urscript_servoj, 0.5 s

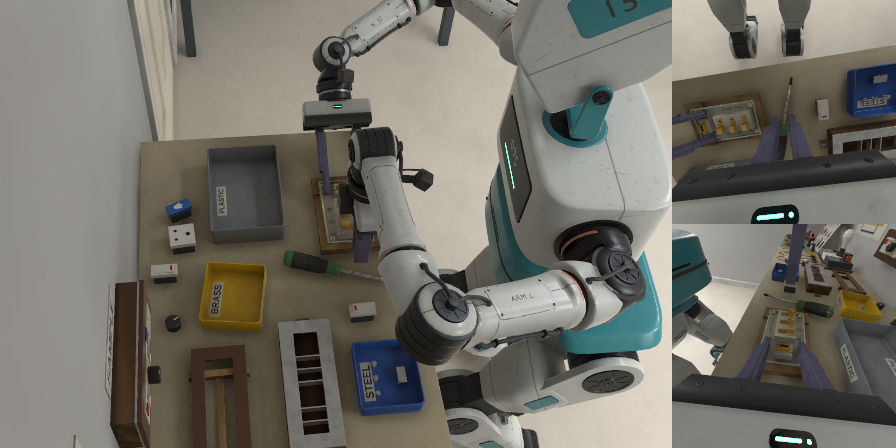R joints 74 64 -86 105 -41 56 -79, 408 -112 29, -9 85 -51, 99 11 0, 50. L joints 109 26 -94 108 -73 90 -93, 386 68 82, 0 1 -100, -10 100 1, 18. Torso joints 205. Base. Camera 510 872 1243, -6 -59 -80, -100 2 5
servoj([1.2881, 1.1250, -1.4985, 1.8326, -0.7196, 0.9790, -1.3716]) # right
rq_move(156) # right
servoj([1.8963, 0.4533, -1.6407, 1.8845, -1.2679, 1.5621, -1.6258]) # left
rq_move(219) # left
set_torso([0.205])
set_base([0.000, 0.000, 0.0000])

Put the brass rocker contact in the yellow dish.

servoj([1.2865, 1.1208, -1.5095, 1.8312, -0.7413, 0.9771, -1.3679]) # right
servoj([1.8692, 0.0775, -1.6201, 1.5368, -1.2695, 1.5578, -1.5860]) # left
